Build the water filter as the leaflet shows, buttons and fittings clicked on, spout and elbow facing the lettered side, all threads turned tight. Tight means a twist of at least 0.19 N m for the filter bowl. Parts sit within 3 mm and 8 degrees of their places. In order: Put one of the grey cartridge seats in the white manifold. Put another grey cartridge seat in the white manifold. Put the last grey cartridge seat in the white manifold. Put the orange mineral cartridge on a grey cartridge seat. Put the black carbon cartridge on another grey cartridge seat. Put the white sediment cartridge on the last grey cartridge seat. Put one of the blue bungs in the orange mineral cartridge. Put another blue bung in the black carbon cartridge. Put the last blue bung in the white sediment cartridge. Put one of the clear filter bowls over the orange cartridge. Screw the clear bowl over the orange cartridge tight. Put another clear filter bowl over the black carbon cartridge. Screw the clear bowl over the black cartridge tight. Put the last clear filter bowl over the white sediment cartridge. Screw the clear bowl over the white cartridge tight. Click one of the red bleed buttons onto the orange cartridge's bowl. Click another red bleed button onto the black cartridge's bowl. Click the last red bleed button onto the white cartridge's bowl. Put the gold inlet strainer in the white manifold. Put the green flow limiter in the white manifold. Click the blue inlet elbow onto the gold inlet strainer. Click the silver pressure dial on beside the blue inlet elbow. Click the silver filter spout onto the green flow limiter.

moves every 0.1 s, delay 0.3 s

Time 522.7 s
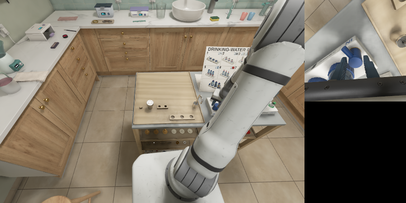C552 R596657365510598518413500549040e559523312

R500489500
R499476500
R499460499
R497451500500499500520
R489450501499497500500
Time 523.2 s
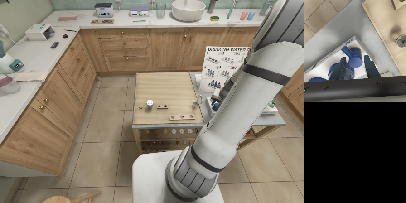C552 R596656365510598518413500550040e559522310

R477457501499494500500
R463472503498488501500
R453487504497483501500
R446498504496481501500
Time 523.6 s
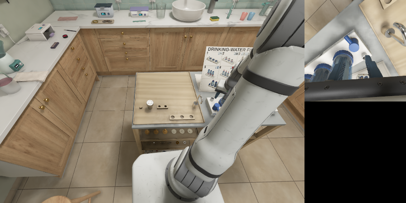C552 R594638365510598518412500548050e550516299

R442502504496481501500
R440505504497482502500
R441508504497482502500
R445510504497481501500
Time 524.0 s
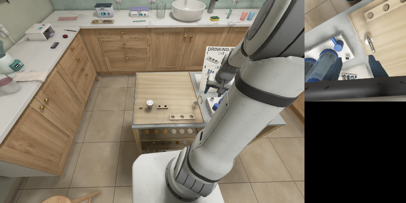C552 R577630366506599516404501529060e541513293

R448512503497480500500
R447514503497480500500
R444517504496480500500
R442518504496481500500
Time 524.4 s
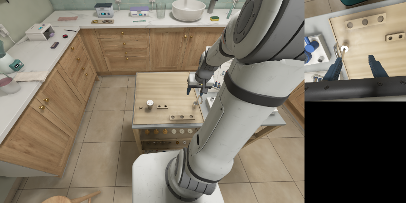C552 R554633368502599512400501504060e537513293

R442519504497481500500
R442518504497480500500
R442518504497480500500
R443518505497481500500
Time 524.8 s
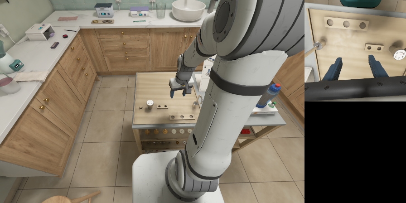C552 R532639370500600507403502477060e531514300

R447517503497482500500
R458513503497486500500
R470510502498490500500
R485506501
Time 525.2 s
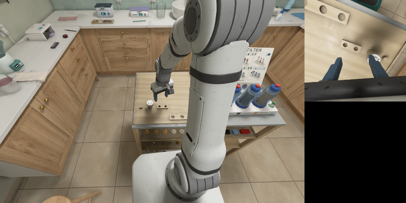C552 R511645371500600503411501454060e523518309

hold
R500500500
hold
hold
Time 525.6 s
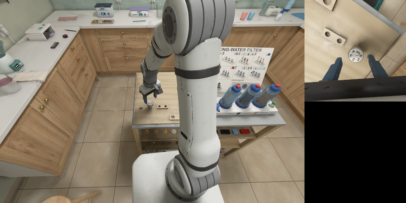C552 R496650372501600500421500439060e516521315

R499506500
R499513500
R500519501
R500520501
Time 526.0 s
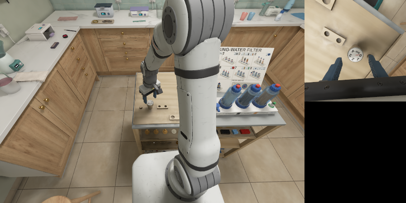C552 R496650372500600500421500439060e516521315

R500518500
R500515499
R500508500
hold
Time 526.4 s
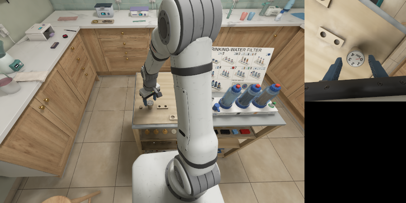C552 R495658373500600500421500439060e514524319

hold
R500500500500499500475
R500500500
R500500500500500500500
hold
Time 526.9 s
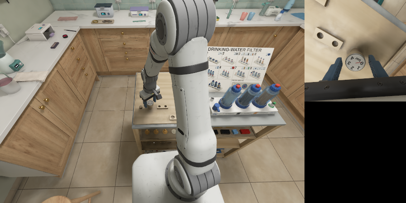C552 R495661373500600500421500439060e513526322

hold
hold
hold
R500499500500500500490
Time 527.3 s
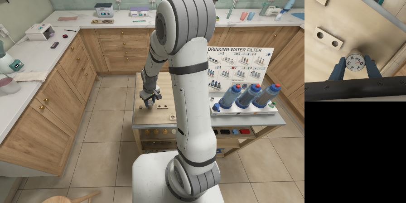C552 R495661373500600500421500439043e513526322

hold
hold
hold
R500500500
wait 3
R500489500
R502477500
R510466500
R521462501
R536466503500499500500
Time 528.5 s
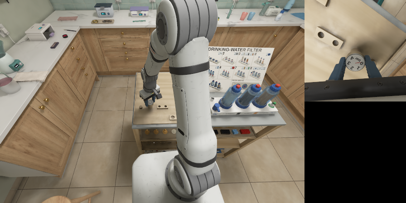C552 R495658372500600500421500439043e514525321

R548472504
R554477505
R555478505
R554478505500499499500
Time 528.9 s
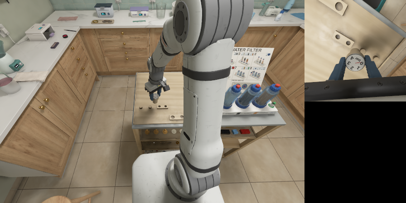C552 R503646373500600500421500438043e520519312

R555477505
R555477505500499499500
R555477505
R554477505500499500500
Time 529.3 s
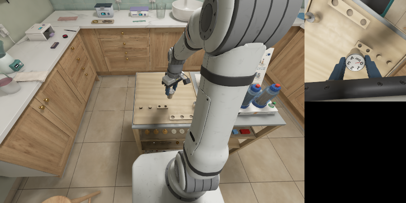C552 R528635375500600500422500437043e529516305

R555478505
R556482505500499499500
R557487505500499499500
R558496506500499499500
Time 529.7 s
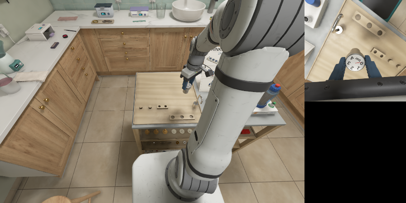C552 R550626377499600500423499436043e536515301

R559503506500499499500
R557512506
R553520505500499499500
R543532504
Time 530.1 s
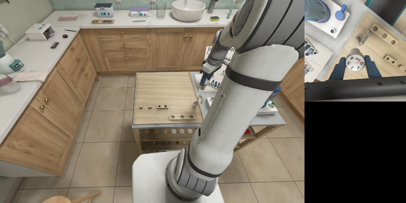C552 R573622379499600500424500436043e543516303

R532539503
R517537502
R507528501
R501515500
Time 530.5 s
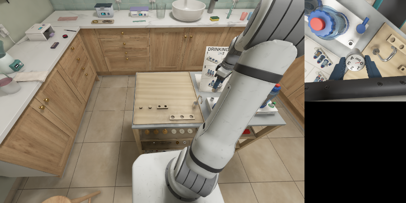C552 R592631380500600500424500435043e553521311

R500505500
hold
hold
hold
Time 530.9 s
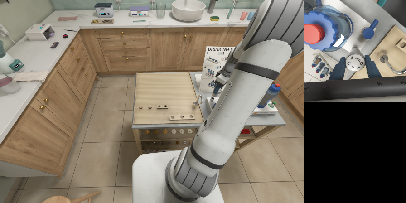C552 R595641381500600500424500435043e558525317

R500506500
R500512501
R500515501
R500513501
R500510499
R500509500
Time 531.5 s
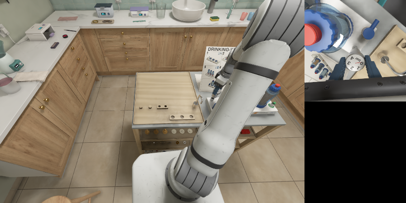C552 R595643381500600500424500435043e558526319

R500505500
hold
hold
hold
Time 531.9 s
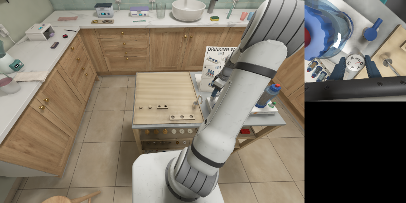C552 R595648381500600500424500435043e560528321

hold
R500505500
R500510500
R500512500
R500511500
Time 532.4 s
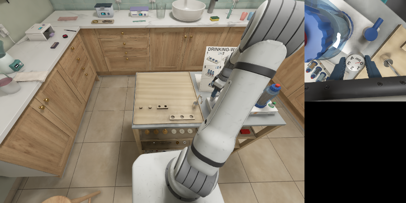C552 R595649381500600500424500435043e560528321

R500509500
R500508500
R501509500
hold
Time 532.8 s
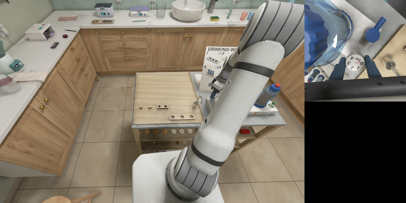C552 R595653381500600500424500435043e561529323

hold
R500503500
R500498500
R500497500
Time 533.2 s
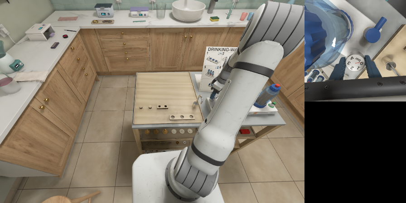C552 R595653381500600500424500435043e562530324

hold
hold
R500498500
R500499500500500500511
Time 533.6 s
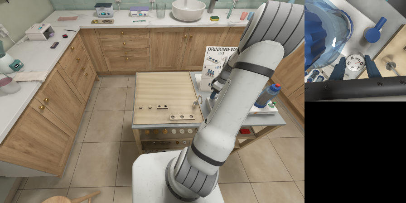C552 R595653381500600500424500435043e561529323

R500500500
hold
hold
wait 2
R500489500
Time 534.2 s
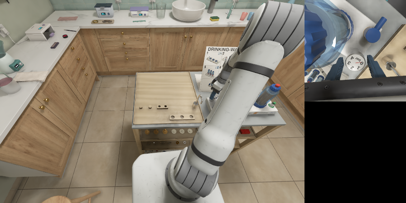C552 R595653381500600500424500435054e561529323

R499478499500501500472
R494471498500504500500
R487472496500509500500
R480475495500514501500
R475477493500518501500
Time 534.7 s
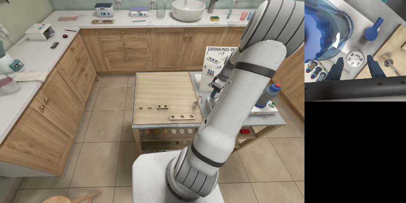C552 R595648381500600500424500435050e560528321

R473480493499519500500
R473481493499520500500
R474484494500520500500
R475487494500520500500
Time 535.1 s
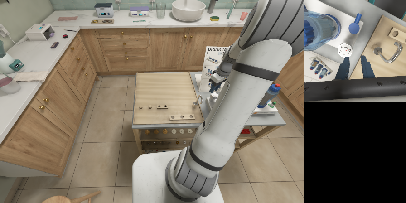C552 R586638379500600500412500453026e554522314

R474491493500519501500
R473494493500517501500
R478497494500514500500
R485498496499510500500
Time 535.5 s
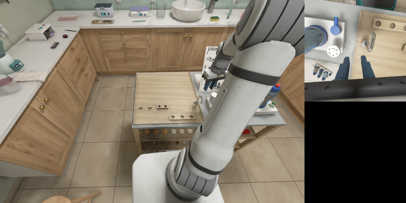C552 R576631376501600500402501479026e547518308

R493500498
hold
R500500500
hold
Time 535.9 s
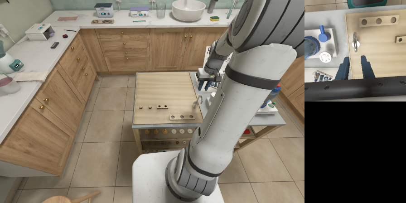C552 R568630374500600500400500497026e543516304

hold
R500510499501501500500
R500520498501502500500
R500527499500502500500
R500528500
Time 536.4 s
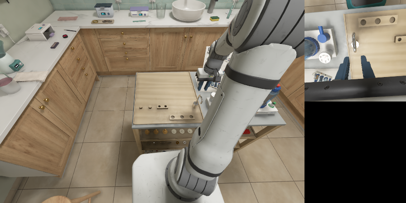C552 R568630374500600500400500497026e543516304

R500526500
R500522500
R500513500
hold
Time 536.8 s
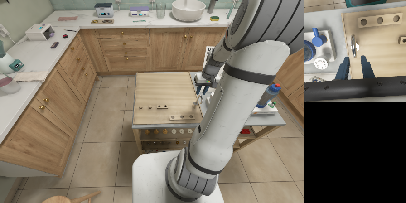C552 R568638374500600500400500499026e545518309

hold
R500499499500500500475
hold
R501500500
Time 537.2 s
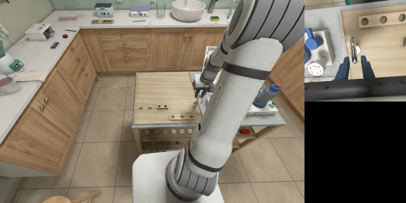C552 R568646374500600500400500499026e546520313

hold
hold
hold
hold
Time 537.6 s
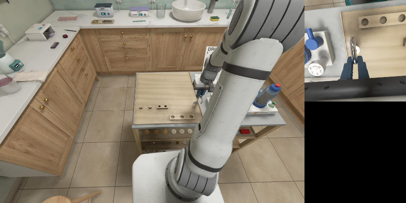C552 R568646374500600500400500499010e546520313

hold
R500489500
R500477499
R502462497
R507456492
R519460481
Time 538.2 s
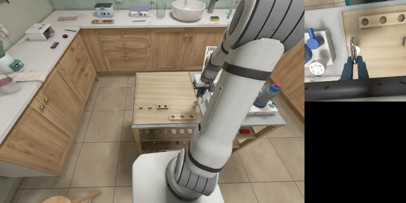C552 R568643374500600500400500499009e546520312

R531471469500499500500
R539480463
R542483464
R546486468
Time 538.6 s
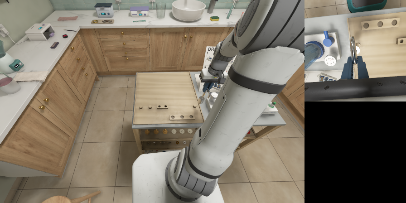C552 R573628369500600500400500499009e543515301

R551489473
R556493482
R558497490
R559500496
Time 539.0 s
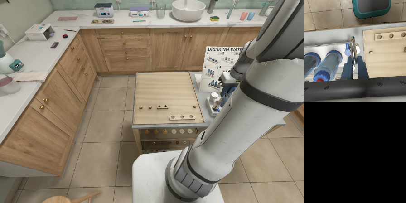C552 R590621355500600500400500498009e544513291

R560501499
R560501500
R560502500
R560502500
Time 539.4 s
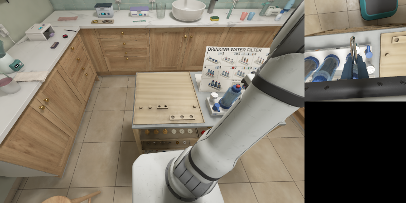C552 R610620351499600500400499498009e553515293

R560502501
R560501501
R559501500
R559501500
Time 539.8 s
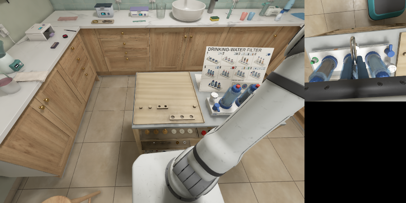C552 R634620350499600500400499498009e567521300

R559502501
R558502503
R556503507
R546504522
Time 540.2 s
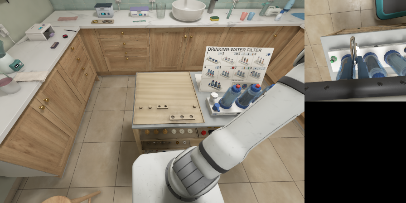C552 R661620350499600500400499498009e583531305

R535506537
R520508544
R510510539
R504513526
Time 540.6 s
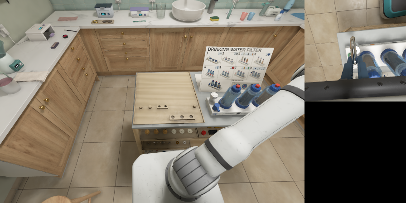C552 R682622356499600500400499498009e600548310

R502516513501499500500
R501512505
hold
hold
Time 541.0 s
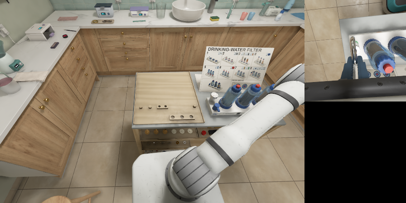C552 R686627369500600499400500498009e607565320

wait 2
R500505499500501500500
R501511499
R501513499
R500511499
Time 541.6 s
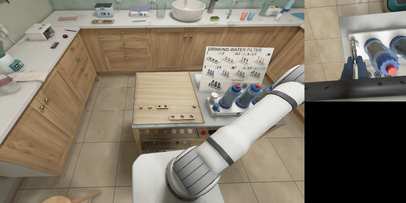C552 R686629370500600500400500497009e608567321

hold
hold
R500504500
hold
